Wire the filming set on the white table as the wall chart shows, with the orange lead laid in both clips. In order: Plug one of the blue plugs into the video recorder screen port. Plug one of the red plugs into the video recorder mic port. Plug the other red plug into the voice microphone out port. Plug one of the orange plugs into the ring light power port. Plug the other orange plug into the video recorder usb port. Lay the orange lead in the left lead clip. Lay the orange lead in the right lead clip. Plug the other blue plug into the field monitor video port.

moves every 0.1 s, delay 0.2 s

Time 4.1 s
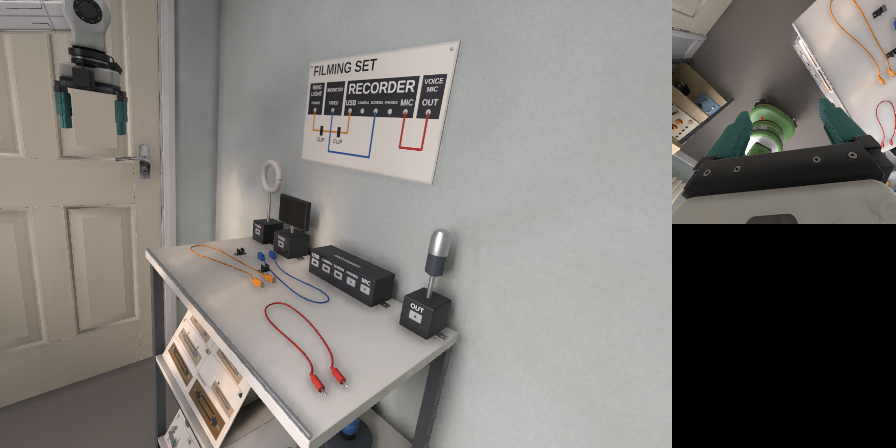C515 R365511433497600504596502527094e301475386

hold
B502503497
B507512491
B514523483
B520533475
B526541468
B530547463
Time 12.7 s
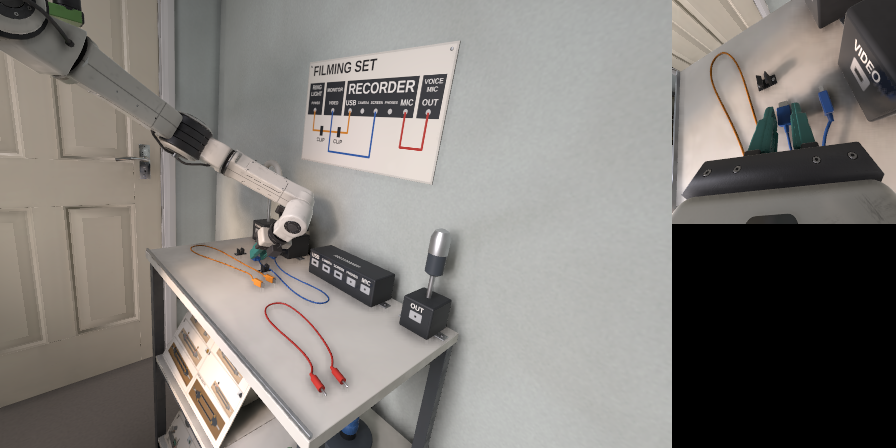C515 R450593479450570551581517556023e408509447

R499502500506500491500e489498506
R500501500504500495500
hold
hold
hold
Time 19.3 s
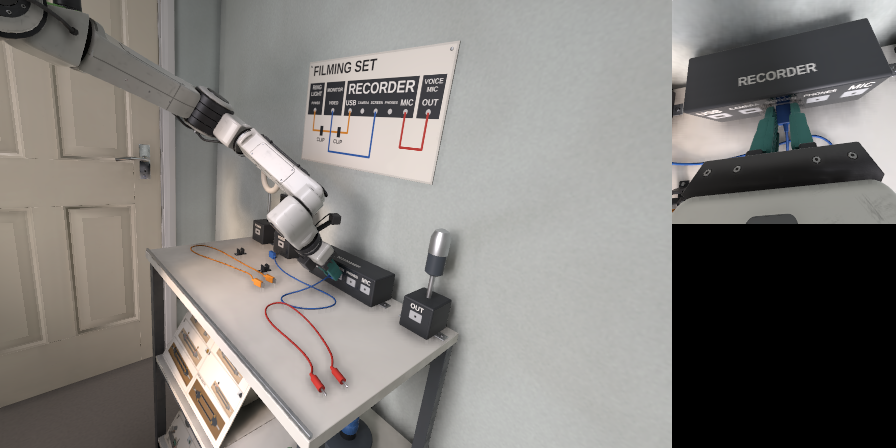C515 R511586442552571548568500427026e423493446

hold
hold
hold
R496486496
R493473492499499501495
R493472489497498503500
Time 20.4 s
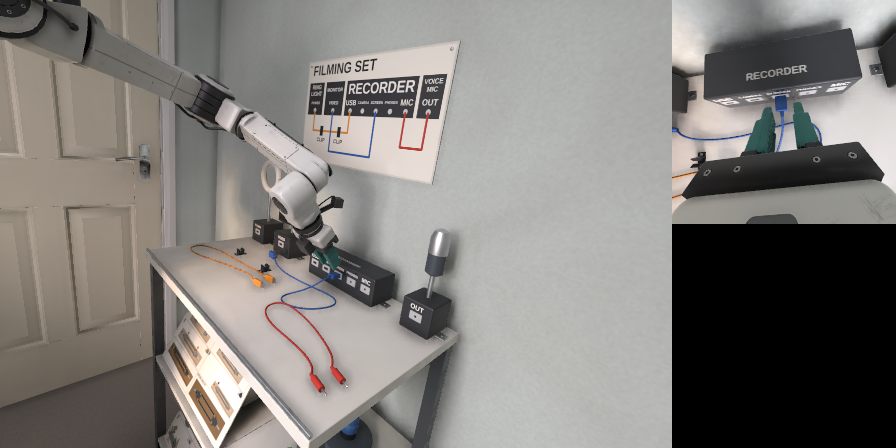C515 R507576435539581543574500433028e424486448

R497502481487492510500
R497502480486492510500
R497501481486492510500
R498501481486492509500e507506493
R497501480486491508500
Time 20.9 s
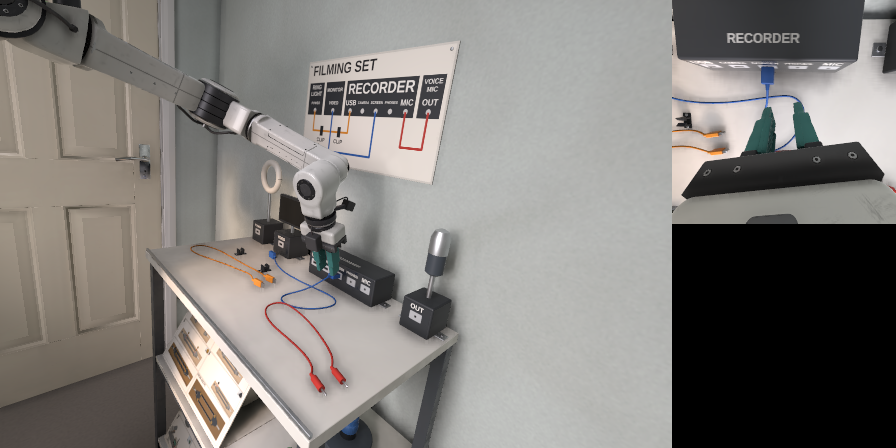C515 R505577425517595526583500445028e428489444

R498500482486489507500
R498500489490482503500
R500500496495471499500
R500500500498459496500e498505499
R500500500498450495500
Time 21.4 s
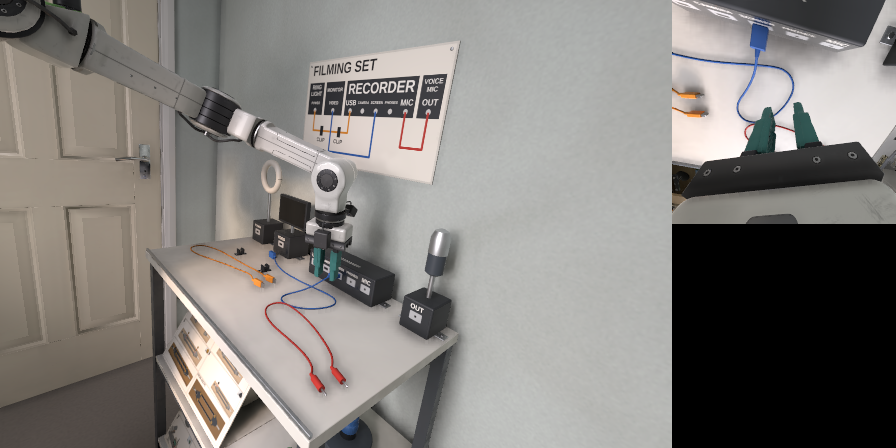C515 R505577418505599509596498472028e429494442

R500499500498446495500
R500500500497444495500e497508499
R500500500497444495500
R499500500498444495500
R499499500498444495500e496509499
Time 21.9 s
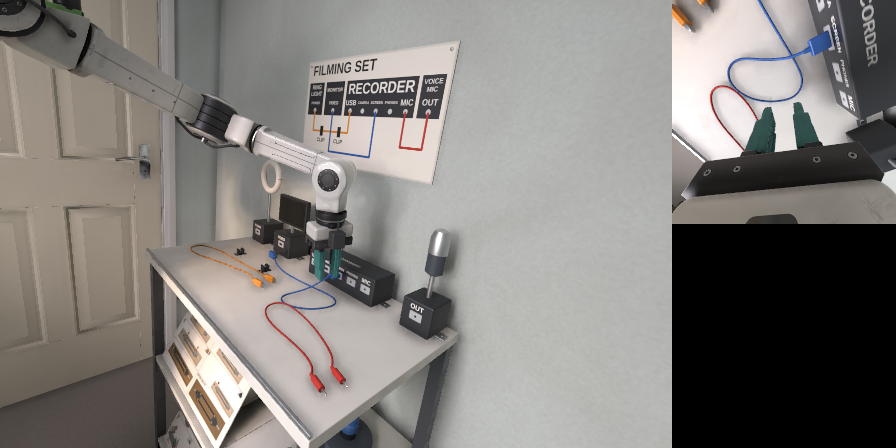C515 R505577418505599509577491564028e427498441

R500500500498445495500
R500500500498445495500
R500500499498444495500e497510497
R500499500498444494500
R500500500497445494500e496510497
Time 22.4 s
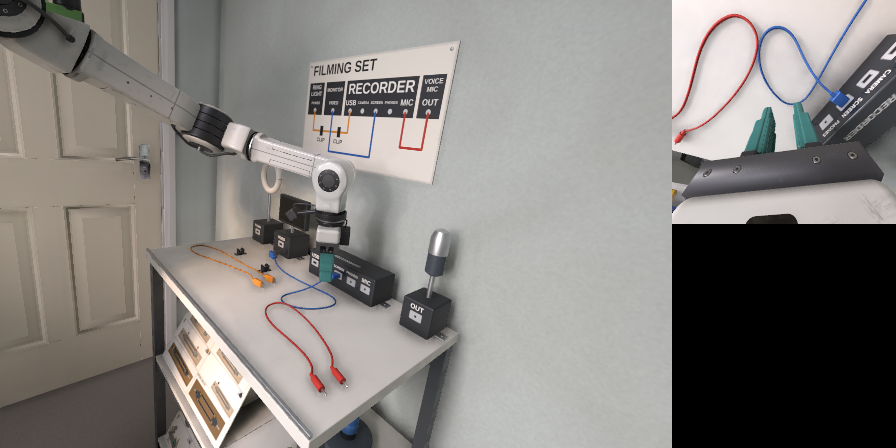C515 R504577418504599510485491599028e426503440

R500500500497445495500
R500499500497444495500
R500500499498444495500e497512495
R500500500498445495500
R500500499498445495500
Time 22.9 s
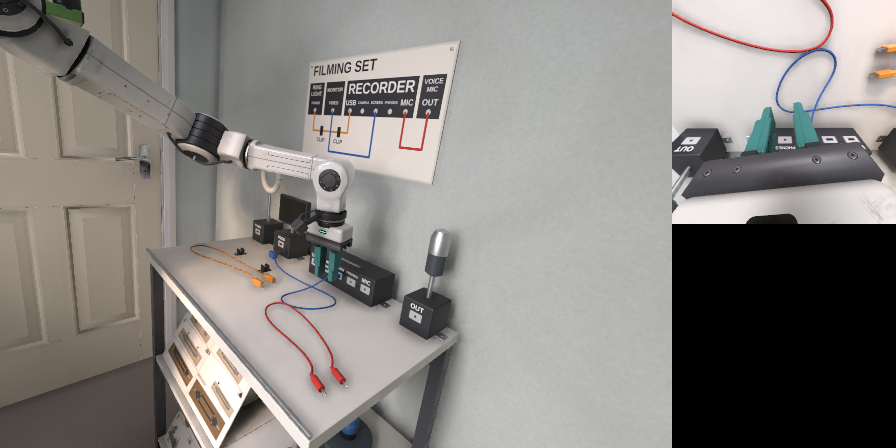C515 R504577418505599509408501539028e423509438

R499500500498446495500e496512494
R500500500498453495500
R500499497497464496500
R501499480492480496500
R502497464487493494500e492515494
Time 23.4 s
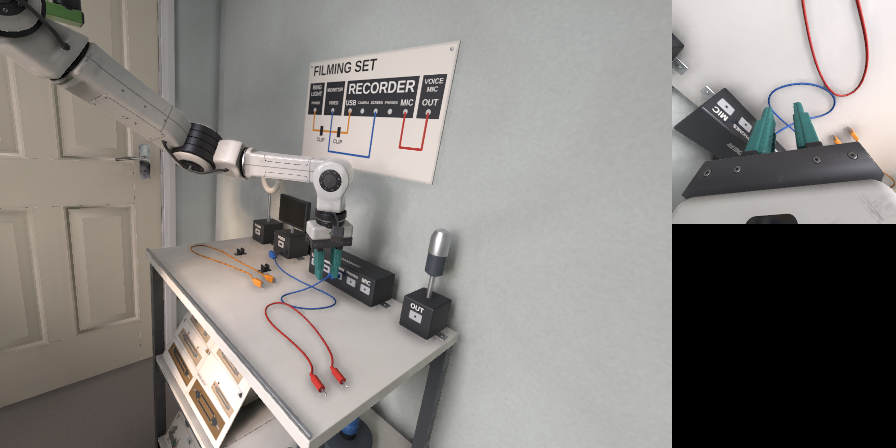C515 R504577417505600509411508455028e422516434

R502497455485500493500e490517493
R502498454484501493500e489519491
R502499453483501493500e489521488
R501501454483501493500e488522486
R502502454484501492500e488523484
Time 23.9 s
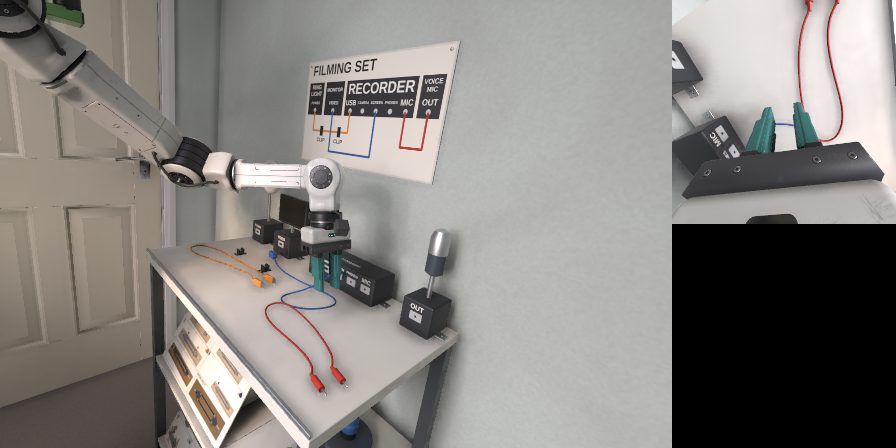C515 R505577395516597482415505448028e417525430

R502503455484501492500e488523482
R502503458485501493500e489521481
R501504463486500494500e490518482
R501503474490500496500e493513487
R500501486495500498500
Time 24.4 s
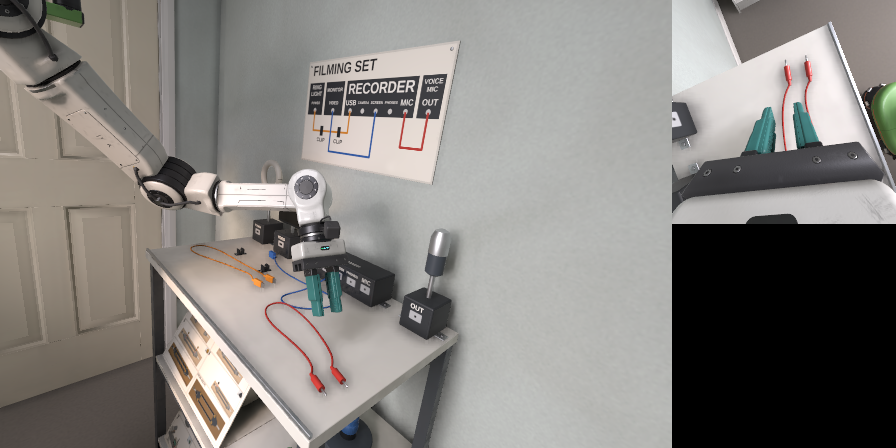C515 R506578373527586456414501448028e411536421

R500500494498500499500
hold
hold
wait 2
R505513493500500500497
R511526485
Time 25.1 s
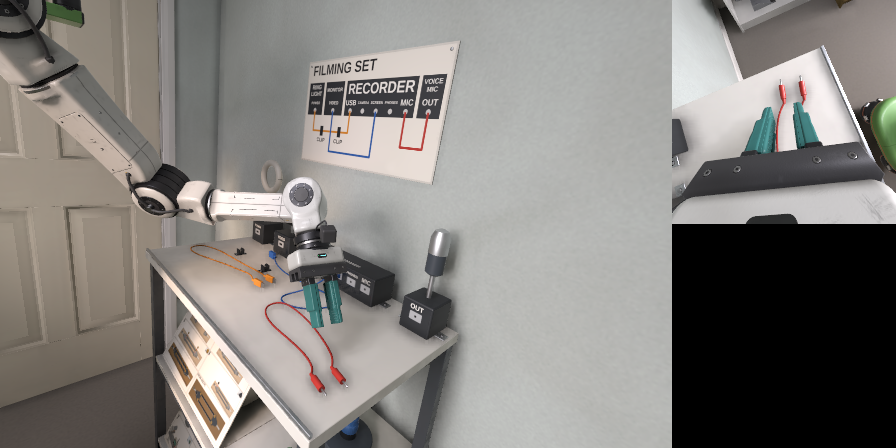C515 R506579369529583452414500448028e410538419

R513533481
R512530483500499499500
R509524486
R506516490
R503508496
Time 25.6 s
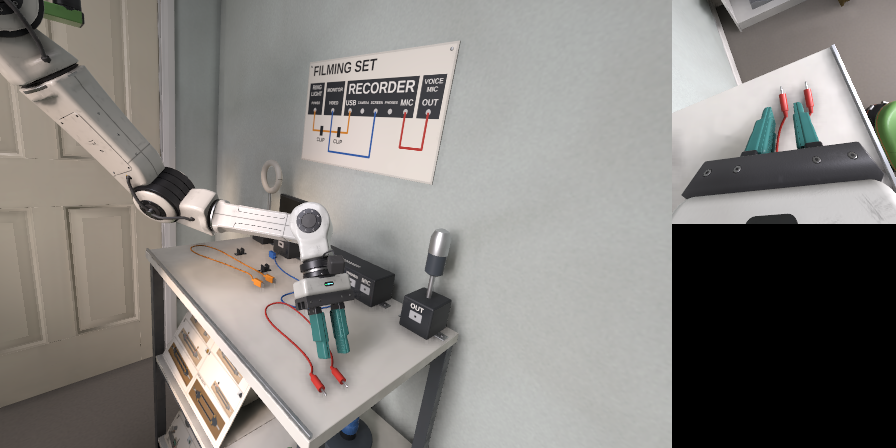C515 R512592362529583452414500448025e415539411

R501502499
hold
R500499500500500500475
hold
hold
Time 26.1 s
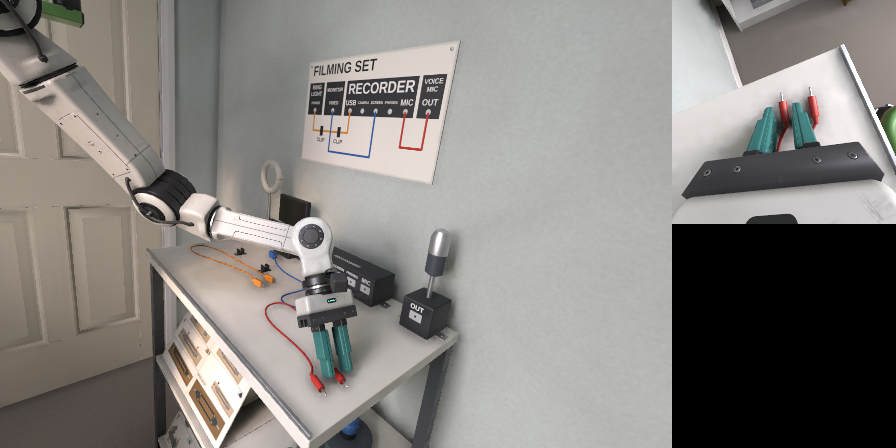C515 R513595360529583452415500448021e416540410

hold
hold
hold
R500486500e501495506
R500474500500502500500e503492510
R499474502501506501500
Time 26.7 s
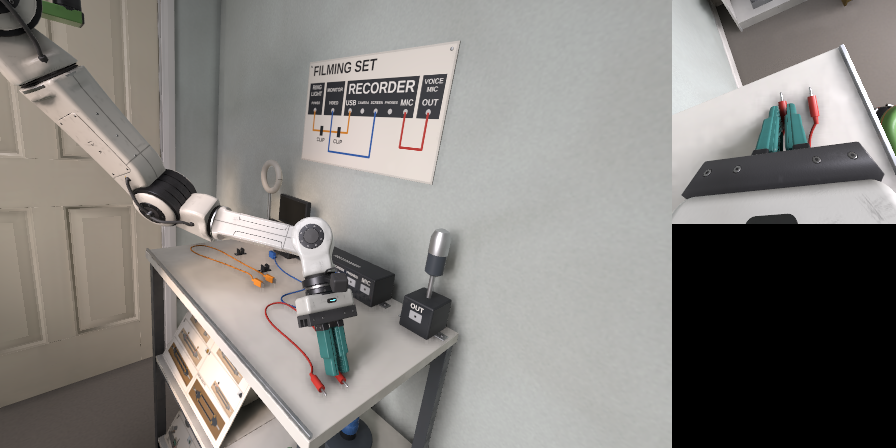C515 R513593360529583452415500448011e416539411

R498484503501511501500
R498490505502515501500
R498495506503518501500
R497498507503519501500
R497498507503519501500
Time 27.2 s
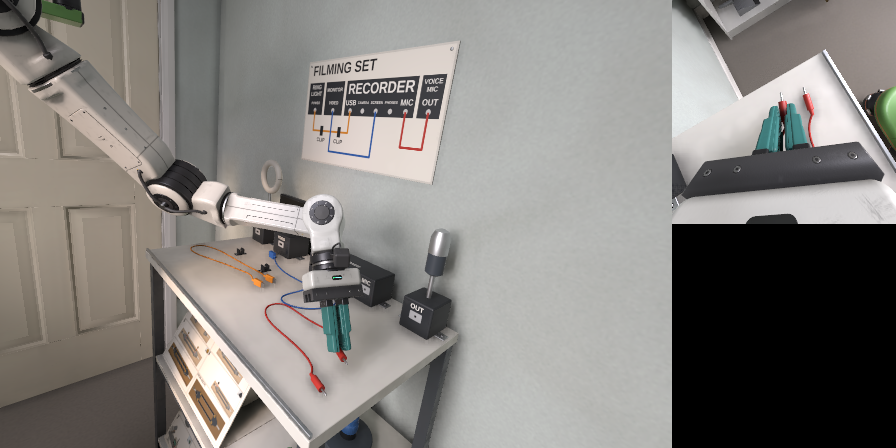C515 R512585362518585450406500467011e422533415

R498498507503519501500
R498498507504519501500
R498498508504519500500
R498498508503519500500
R498498508503519500500
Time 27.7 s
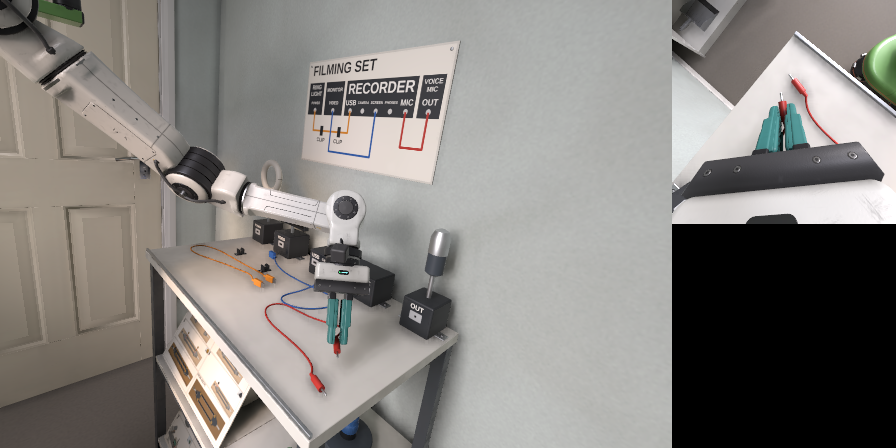C515 R511584366499588452400500501011e431525414

R498498508503519500500
R498497508504519499500e515484498
R498498509504519499500e514484498
R498498509503519499500
R499498509503519499500
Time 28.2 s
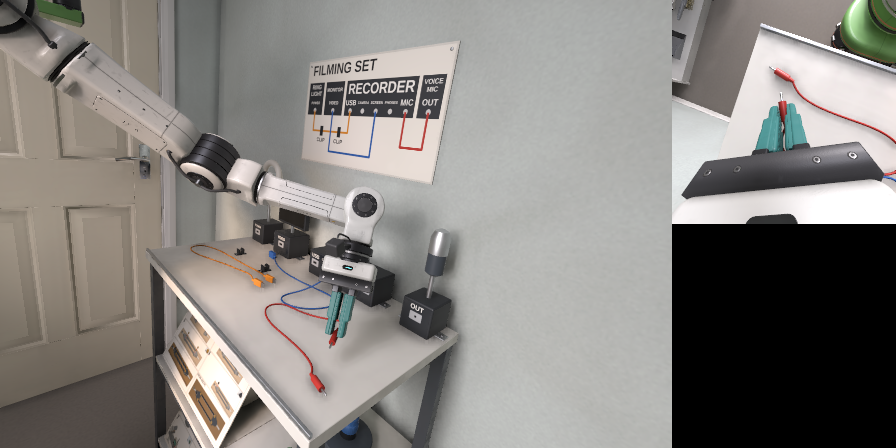C515 R510583370485591461407500536011e439517413

R499498508503519498500
R499498508503519498500
R499498509503519498500
R499498509502520498500
R499498509502520499500
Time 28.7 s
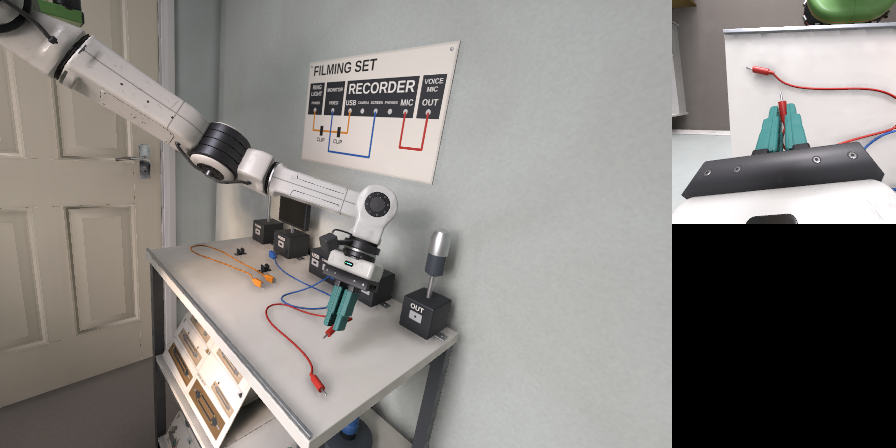C515 R509582375476593472425500566011e445512410

R500498509502519499500
R500498508502519498500
R500498509501519498500
R500498508501519498500
R499499508501519499500
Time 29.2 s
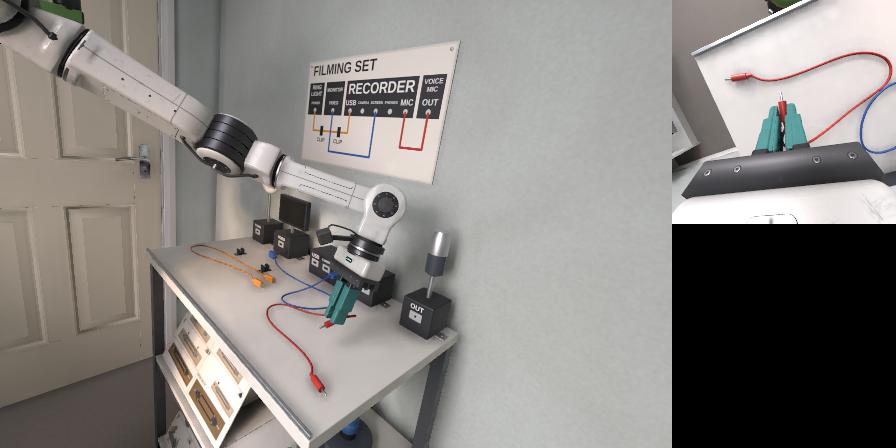C515 R509581379471594484453500588011e448508408

R499499509501519499500
R500498509500519499500e504492501
R501498509500519499500
R500499509500519499500
R500499508500519499500
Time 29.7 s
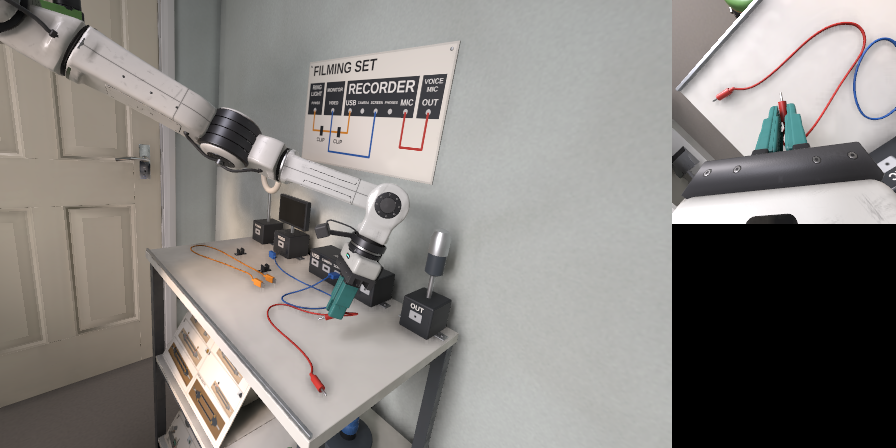C515 R509581384469595496486500599011e450505408

R500499508500519500500
R500499508500519500500
R500499508500519500500
R501499509500519500500
R501500509501519500500
